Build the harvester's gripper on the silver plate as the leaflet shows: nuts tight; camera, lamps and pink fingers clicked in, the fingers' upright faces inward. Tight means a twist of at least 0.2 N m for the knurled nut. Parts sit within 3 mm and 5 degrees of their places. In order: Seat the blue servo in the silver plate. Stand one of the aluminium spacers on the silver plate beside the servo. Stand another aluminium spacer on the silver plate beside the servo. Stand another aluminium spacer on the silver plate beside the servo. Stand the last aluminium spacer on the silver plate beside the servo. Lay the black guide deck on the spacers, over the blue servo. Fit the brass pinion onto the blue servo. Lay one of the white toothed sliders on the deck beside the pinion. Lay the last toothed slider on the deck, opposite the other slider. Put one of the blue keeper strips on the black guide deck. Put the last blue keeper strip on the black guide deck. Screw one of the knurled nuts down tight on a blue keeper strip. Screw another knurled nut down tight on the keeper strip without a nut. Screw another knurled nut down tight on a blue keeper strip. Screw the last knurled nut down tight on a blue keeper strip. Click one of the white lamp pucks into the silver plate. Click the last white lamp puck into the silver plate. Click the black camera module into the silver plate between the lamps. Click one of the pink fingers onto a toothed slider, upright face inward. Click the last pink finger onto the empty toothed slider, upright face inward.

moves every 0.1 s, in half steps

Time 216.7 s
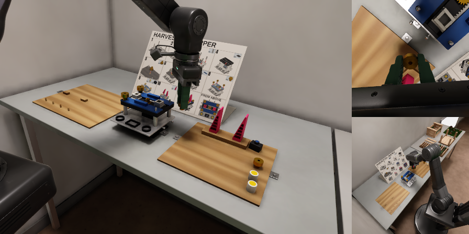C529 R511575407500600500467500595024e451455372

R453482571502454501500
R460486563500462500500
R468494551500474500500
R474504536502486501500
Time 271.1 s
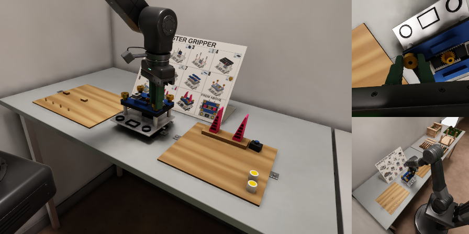C529 R493577404500600500442500581024e441450371

hold
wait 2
R498498499501546498500
R498498499501592498500
R498498499501612498500
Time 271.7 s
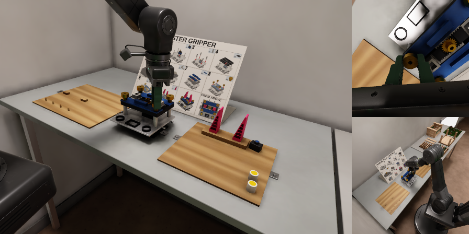C529 R493577404500600500482500598024e441450370

R498498499501612498500
R498498499501612498500
R498498499500612500500
R498498499500612500500
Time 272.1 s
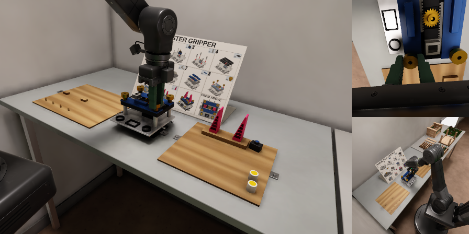C529 R493577404500600500561500579023e441450370

R498498499500612500500
R498498499500614500500
R498498499500614500500
R498498499500612500500
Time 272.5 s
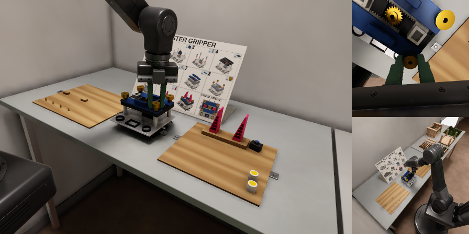C529 R493577404500600500600500508023e441450370

R498498499500612500500
R498498499500612500500
R498498499500612500500
R498498499500614500500
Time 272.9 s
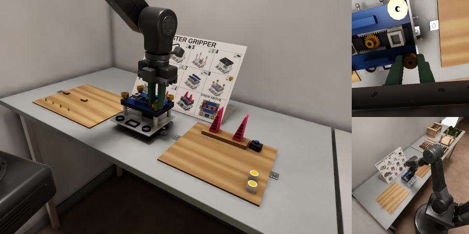C529 R493577404500600500573500431023e441449370

R498498499500614500500
R498498499500612500500
R498498499500612500500
R498498499500612500500
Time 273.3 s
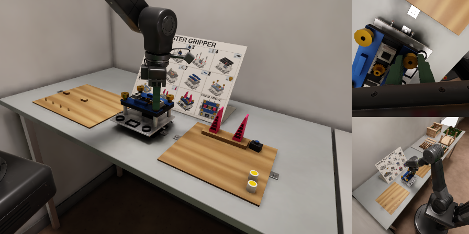C529 R493577404500600500498500400023e441449370

R498498499500612500500
R498498499500612500500
R498498499500614500500
R498498499500614500500
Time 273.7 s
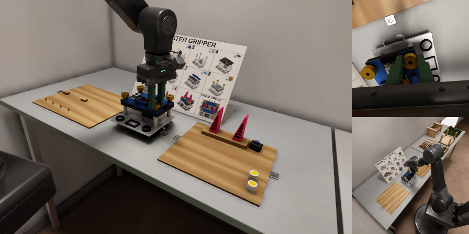C529 R493577404500600500424500435023e441449370

R498498499500612500500
R498498499500612500500
R498498499500612500500
R498496499500612500500
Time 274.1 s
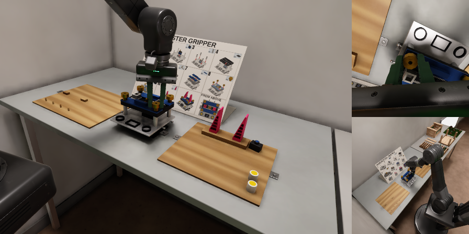C529 R493577404500600500401500512023e441449370

R498496499500606500511
R498496499500566500500
R498496499500524500500
hold
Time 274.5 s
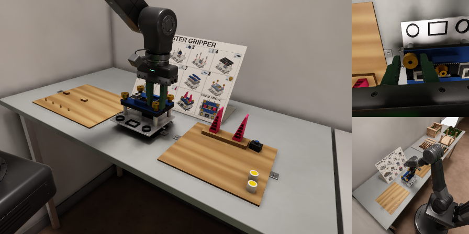C529 R493577404500600500414500551035e441449370

hold
hold
R499500498500492500500
R499500498500454500500
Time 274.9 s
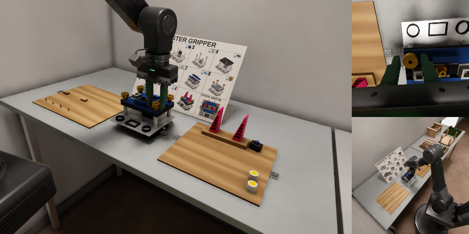C529 R493577404500600500411500545034e441449370

R496498499500412500500
R496498499500392500500
R498498499500388500500
R499500498500388500500
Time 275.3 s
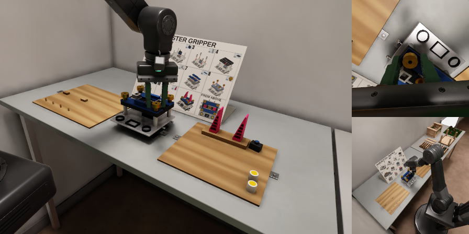C529 R493577404500600500405500468034e440449370

R499500498500388500500
R498498499500388500500
R498498499500388500500
R498498499500388500500
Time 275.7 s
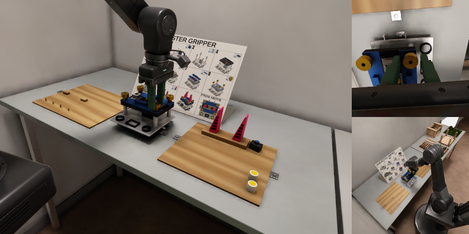C529 R493577404500600500460500408034e440449370

R499498498500388500500
R499498498500388500500
R498498499500388500500
R498498499500388500500
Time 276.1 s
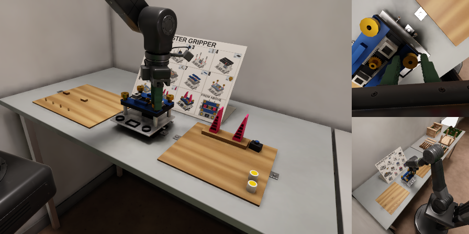C529 R493577404500600500541500409034e440449370

R498498499500388500500
R499500498500388500500
R499500498500388500500
R498498499500388500500
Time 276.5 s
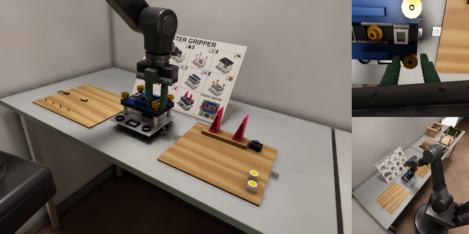C529 R493577404500600500595500469034e441450370

R498498499500388500500
R498498499500388500500
R498498499501388498500
R498498499501388498500
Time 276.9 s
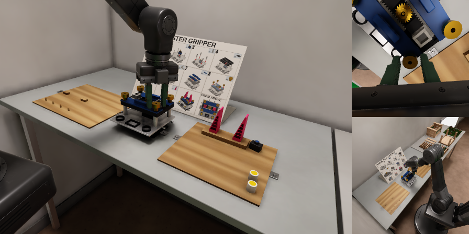C529 R493577404500600500587500550034e441449370

R497498497500388500500
R497498497500388500500
R498498499500388500500
R498498499500388500500
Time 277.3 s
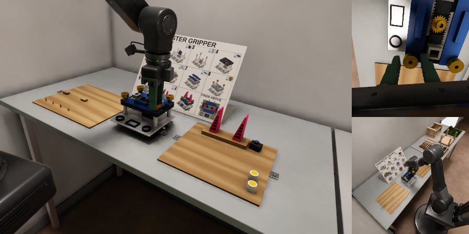C529 R493577404500600500521500598034e440449370

R498500499500388500500
R499500498500388500500
R499498498500396500466
R498498499500432500500
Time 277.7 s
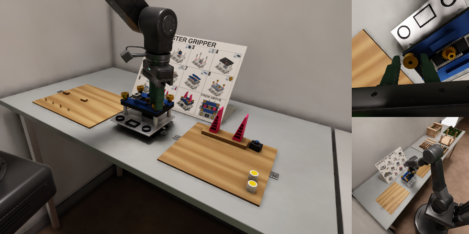C529 R493577404500600500447500585034e441450370

R498498499502472501500
hold
hold
R498498499500500500500
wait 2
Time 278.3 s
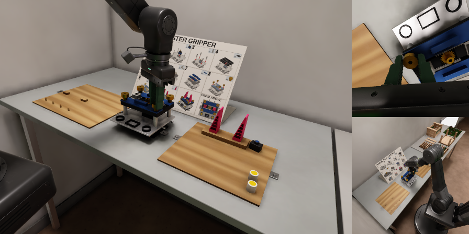C529 R493577404500600500442500581025e441450371

R498498499501546498500
R498498499501592498500
R498498499500612500500
R498498499500612500500
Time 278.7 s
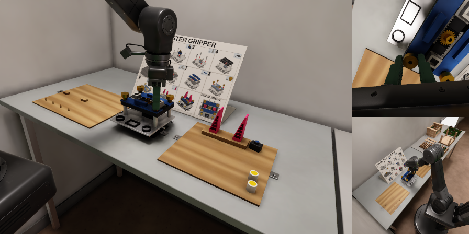C529 R493577404500600500503500600025e441450370

R498498499500612500500
R498498499500612500500
R498498499500612500500
R498498499500614500500
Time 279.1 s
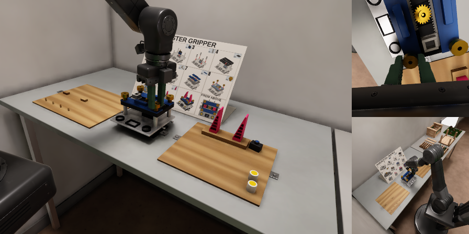C529 R493577404500600500576500565025e441450370

R498498499500614500500
R498498499500612500500
R498498499500612500500
R498498499500612500500
